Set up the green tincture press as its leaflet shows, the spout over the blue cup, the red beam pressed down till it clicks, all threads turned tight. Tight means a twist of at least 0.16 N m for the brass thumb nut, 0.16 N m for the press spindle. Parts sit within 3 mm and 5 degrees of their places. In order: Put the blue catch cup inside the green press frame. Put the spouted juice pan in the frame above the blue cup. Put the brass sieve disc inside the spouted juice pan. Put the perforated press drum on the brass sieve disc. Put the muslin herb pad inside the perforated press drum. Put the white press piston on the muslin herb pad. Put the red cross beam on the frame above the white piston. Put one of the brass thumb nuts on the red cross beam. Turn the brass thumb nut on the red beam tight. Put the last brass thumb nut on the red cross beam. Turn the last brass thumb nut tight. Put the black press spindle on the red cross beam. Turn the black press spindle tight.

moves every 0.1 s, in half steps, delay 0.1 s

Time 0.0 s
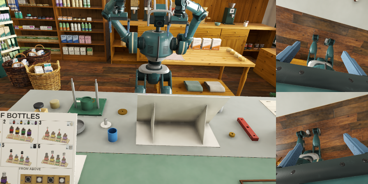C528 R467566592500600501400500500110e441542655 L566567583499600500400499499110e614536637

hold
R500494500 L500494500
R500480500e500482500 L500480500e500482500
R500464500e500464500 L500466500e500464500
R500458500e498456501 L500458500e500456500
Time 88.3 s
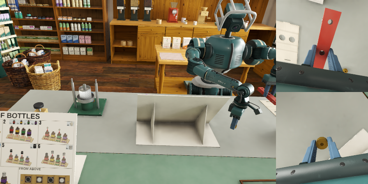C528 R631651458500600499437499422029e581592514 L695632498499600500400499499030e762579531

R473448579 L485492501500512500500
R452460582 L468486503500524500500
R436472582 L441476503499544498500
R426478580e408486553 L418468506499562498500
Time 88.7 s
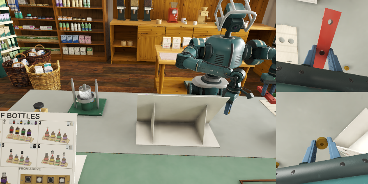C528 R622642474500600499437499422029e562587522 L688629498500600500402500518030e757578527

R420482576e412488560 L404464506500570500500
R417486575e415492567 L401462508500574500500
R416488574 L401460508500576500500
R416486574 L400460506499574498500
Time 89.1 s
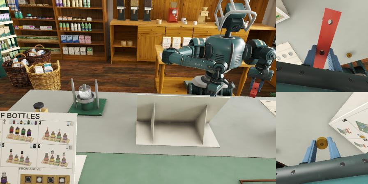C528 R605639490500600499437500422029e544585536 L667621499500600500425500567030e739574519

R414486575 L398462507500574500500e403478482
R414486575 L401462508500576500500
R416486574 L403462507500574500500
R416486574 L409464506500568500500
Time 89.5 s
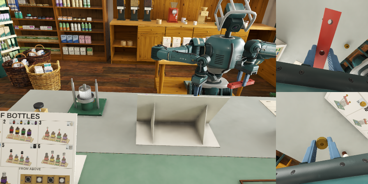C528 R587636506500600499437500422029e530587556 L646613500500600501472499596030e717570516

R416488574 L430472504498552501500
R416488574 L457482504498534501500
R420486572 L480492501498516501500
R423486566
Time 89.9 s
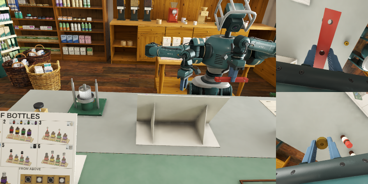C528 R569633521500600499437500422029e523591580 L635609501500600500500500600030e706569517

R440490550 L500498500500500500500
R461494533
R481498516
hold
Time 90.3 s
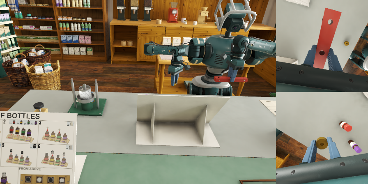C528 R560631529500600500437500422029e522593593 L635609501500600500500500600030e706569517

hold
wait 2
B500498500
B500496500
B500495500
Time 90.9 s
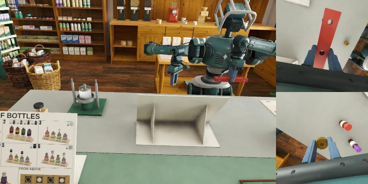C528 R559631529500600500437500422029e521593593 L634609501500600500500500600030e705569517

B500493500
B500491500
B500489500
B500487500
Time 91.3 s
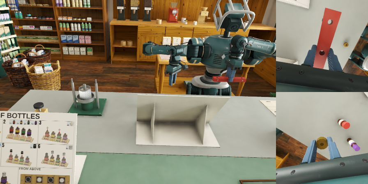C528 R556631529500600500437500422029e518593593 L631609501500600500500500600030e702569517

B500486500
B500484500
B500482500
B501481500
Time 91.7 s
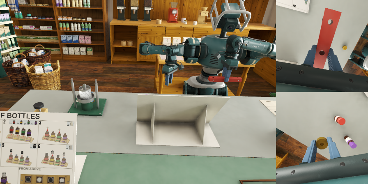C528 R550631529500600500437500422029e511593593 L625609501500600500500500600030e695569517

B501479500
B500477500
B500476500
B500475500
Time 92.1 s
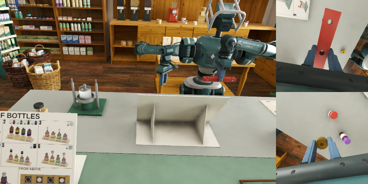C528 R540631529500600500437500422029e501593593 L615609501500600500500500600030e685569516

B500473500
B500471500
B501470500
B501469500
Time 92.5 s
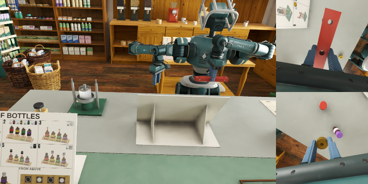C528 R528631529500600500437500422029e489593592 L603609501500600500500500600030e673569516

B500468501
B500467501
B500466500
B500465500
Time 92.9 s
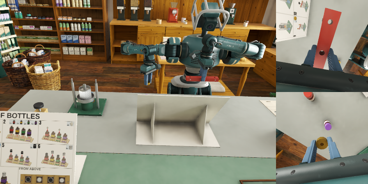C528 R515631528500600500437500422029e475593592 L590609500500600500499500600030e659569516

B500464500
B501462500
B501462500
B500461500
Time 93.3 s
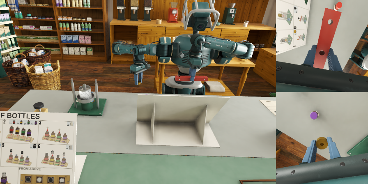C528 R499631528500600500437500422029e459593592 L574609500500600500499500600030e643569516

B500461500
B500460500
B501460500
B501459500
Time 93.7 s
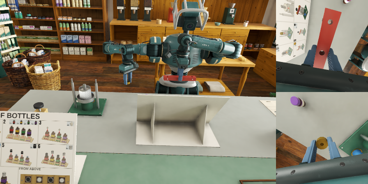C528 R482631528500600500437500422029e442593591 L557609500500600500499500600030e626569515

B501459500
B500459500
B500459500
B500458500
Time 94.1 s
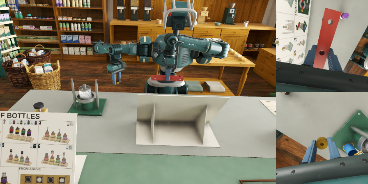C528 R464631528500600500437500422029e424593591 L539609499500600500499500600030e608569515

B500458500
B501458500
B501459500
B501459501
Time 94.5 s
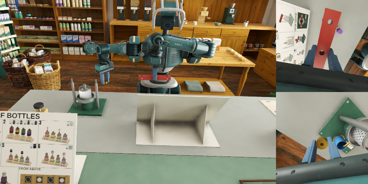C528 R446631527500600500437500422029e406593591 L521609499500600500499500600030e590569515

B500460501
B500460500
B500460500
B500461500
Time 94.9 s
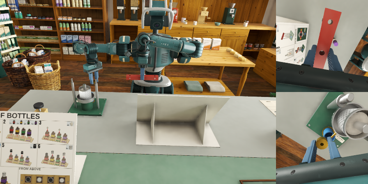C528 R429631527500600500437500422029e389593590 L504609499500600500499500600030e573569515

B500462500
B501462500
B501463500
B500464500
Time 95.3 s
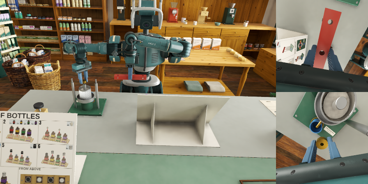C528 R412631526500600500438500422029e372593590 L488609498500600500499500600030e557569514

B500465500
R501498502 B500466500
B501467500
B501468500
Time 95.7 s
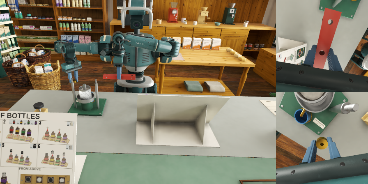C528 R397631526500600500438500422029e358593590 L472609498500600500499500600030e542569514

B500469500
B500471500
B500472500
B500474500
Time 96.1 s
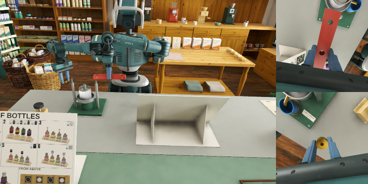C528 R384631526500600500438500422029e345593589 L459609498500600500499500600030e529569514

B500475500
B501477500
B501478500
B500479500
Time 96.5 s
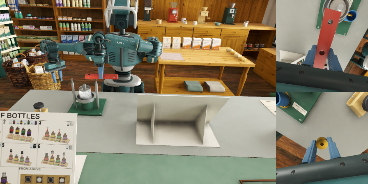C528 R374631526500600500438500422029e335593589 L449609498500600500499500600030e519569513

B500481500
B500483500
B500485500
B500486501
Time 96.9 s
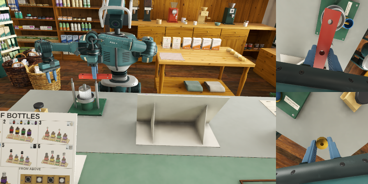C528 R366631526500600500438500422029e327593589 L441609498500600500499500600030e511569513

B500488501
B500490500
B500492499
B500494500
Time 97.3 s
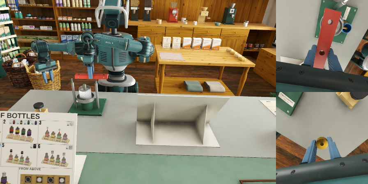C528 R361631525500600500438500422029e323593589 L436609497500600500499500600030e507569513

B500495500
hold
hold
hold
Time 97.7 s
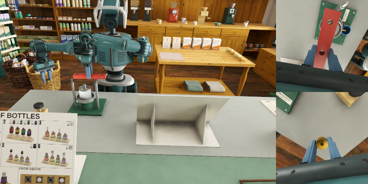C528 R359631525500600500438500422029e321593589 L434609497500600500499500600030e506569513

hold
hold
L498498501
L492496506
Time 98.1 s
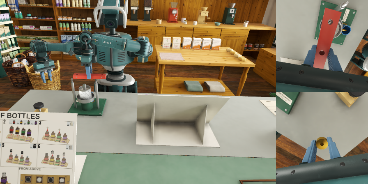C528 R359631525500600500438500422029e322593589 L435609497500600500499500600030e506569513

L485494510
L479492513
L481492512
L488494508
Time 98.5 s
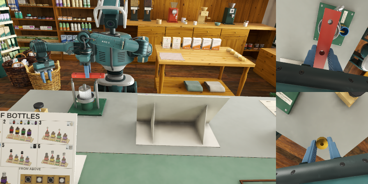C528 R359631525500600500438500422029e321593589 L431608500500600500499500600030e502569514

hold
L500498500
hold
L498498501
L490500507
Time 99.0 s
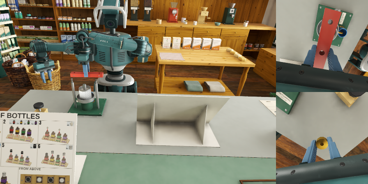C528 R359631525500600500438500422029e321593589 L430608500500600500499500600030e502568514

L479504515
L471510522501500502500
L469516522
L479520515
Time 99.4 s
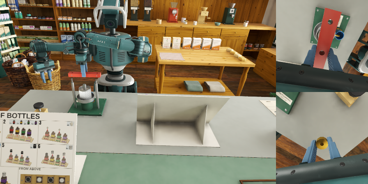C528 R359631525500600500438500422029e321593589 L425610504500600500499500600030e497569515

L490526507
L498528501
L500528500
L500526500
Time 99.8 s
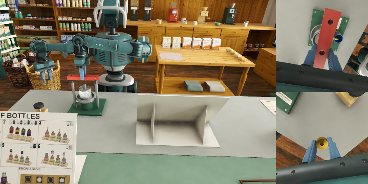C528 R359631525500600500438500422029e321593589 L423616505499600500499500600030e497573514

L500524500
L502516499
L502510499
L500504500
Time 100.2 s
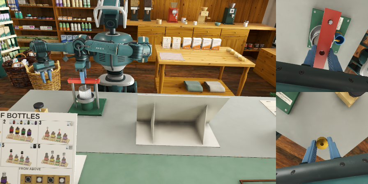C528 R359631526500600500438500422029e321593589 L423620505499600500499500600030e497575513

hold
L500502500500500500500
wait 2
L500508500
L500514500e500500500
L500522500e502504499
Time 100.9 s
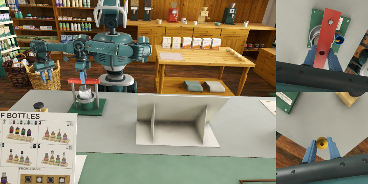C528 R359631526500600500438500422029e321593589 L423621505499600501499499600030e497575513

L500530500e501510497
L500530500
hold
L500518500
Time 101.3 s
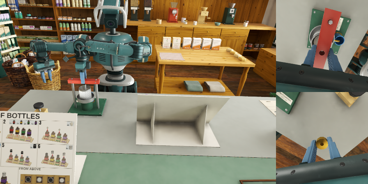C528 R359631526500600500438500422029e321593589 L423621505498600500499500600030e498575513

L500508500
L500498500
L500490500
L500488500
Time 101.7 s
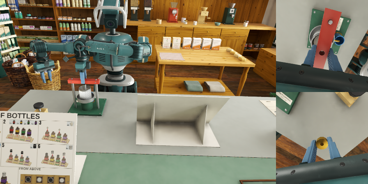C528 R359631525500600500438500422029e321593589 L423621505499600501499499600030e498575513

hold
hold
L500494500500502500516
L500498500
L502502499501500497500
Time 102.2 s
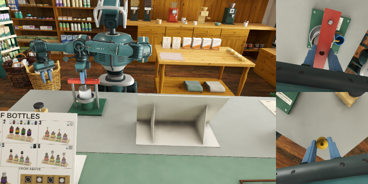C528 R359631525500600500438500422029e321593589 L423620505498600500500500600039e498574513

L500506500
hold
hold
hold
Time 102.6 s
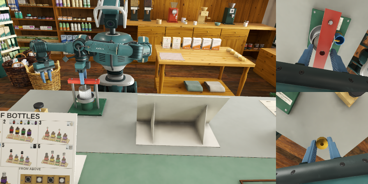C528 R359631526500600500438500422029e321593589 L423621505499600501499499600046e497575513

hold
R505496497500488500500 L500486500
R512492494500474500500 L503468501
R526486489500454500500 L509450500
R535482485500436500500 L519442502
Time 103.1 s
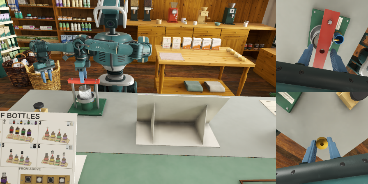C528 R361630525500600500448500414029e321592586 L424616505499600501500499600046e497572514

R538478483500426500500 L545452504
R540478482500424500500 L572470506e572482495
R542478481500424500500 L593490507
R542476481500422500500 L603504509
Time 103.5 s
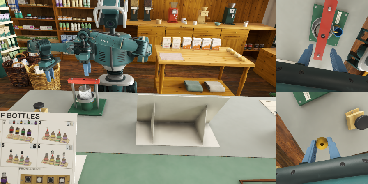C528 R370626521500600500501500400029e322590575 L435607506499600500500500600046e511568513

R540476482499422498500 L606510511e605508503
R540478482499422498500 L608512510e607490517
R540478482500422500500 L608512510e609492526
R540478482500424500500 L608514510499500498500e604508528
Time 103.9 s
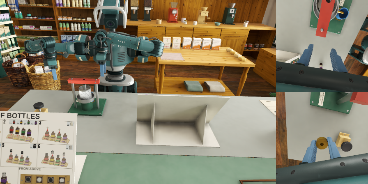C528 R378621517501600500556500417029e325587564 L458609508499600500499500600046e534568516

R540478482500424500500e517480453 L608514510e599520533
R540476482498422501500 L606512509e599522540
R540476482498422501500 L604512510e593522547
R540478482500422500500 L597512509e583522550
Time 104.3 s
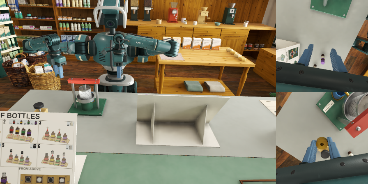C528 R387616513500600500592500461029e329583554 L481612510499600500500500600046e555573525

R540478482500422500500 L572508506
R540478482500422500500 L547504503
R538478483500422500500 L521502503
R540478482499424498500 L507502501
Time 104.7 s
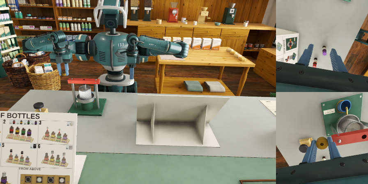C528 R396611509500600500598500518029e335581544 L494614512499600500500500600046e565576531

R540478482499426498500
R537480484500430500500e529488465
R527486486500446500500e523490475
R518490491500464500500e516494483
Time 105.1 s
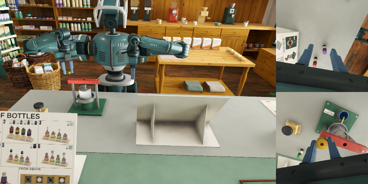C528 R404607506500600500576500565029e341579536 L495614512500600500500500600046e565576531

R507494496500482500500e509498491
R502498499500494500500e504496498
hold
R500500500
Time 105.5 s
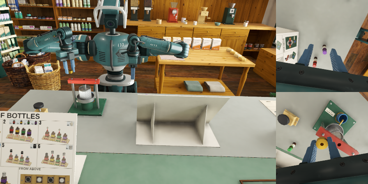C528 R406606505500600500567500574029e342578535 L495614512500600500500500600046e565576531

R500502500
R502514504
R501528506
R501534506
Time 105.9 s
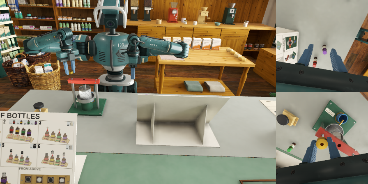C528 R406609506500600500568500574029e341580536 L495614512500600500500500600046e565576531

R502532504
R500526500
R500518500
R500510500
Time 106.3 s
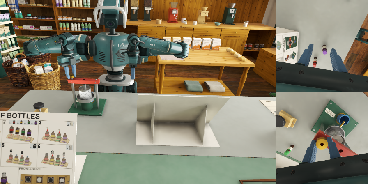C528 R406615506500600500567500574029e340582536 L495614512500600500500500600046e565576531

hold
hold
R500504500500546500500
R500504500500592500500
R500504500500612500500e496488506
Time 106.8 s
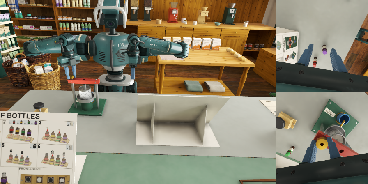C528 R406615506500600500582500557029e340582536 L495614512500600500500500600046e565576531

R500504500500614500500
R500504500500614500500
R500504500500614500500e498488505
R500504500500614500500
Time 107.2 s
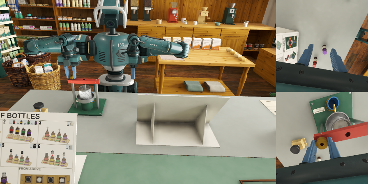C528 R406615506500600500598500478029e340579537 L495614512500600500500500600046e565576531

R500504500500614500500
R500504500500614500500
R500504500500614500500e500488504
R500504500500612500500
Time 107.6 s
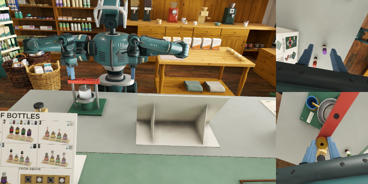C528 R406615506500600500549500413029e340577538 L495614512500600500500500600046e565576531

R500504500500612500500
R500504500500614500500e498490505
R500504500500614500500
R500504500500614500500e499484507
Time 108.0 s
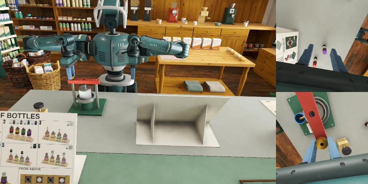C528 R406615506500600500469500405029e340575539 L495614512500600500499500600046e565576531

R500504500500614500500
R500504500500614500500
R500504500500614500500
R500504500500614500500e499486507
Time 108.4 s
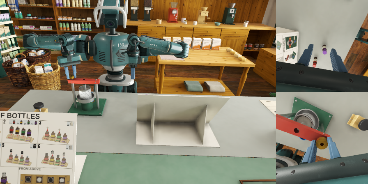C528 R406615506500600500409500459029e340572540 L495614512500600500499500600046e565576531

R500504500500614500500
R500504500500614500500
R500504500500614500500
R500504500500614500500e499486507
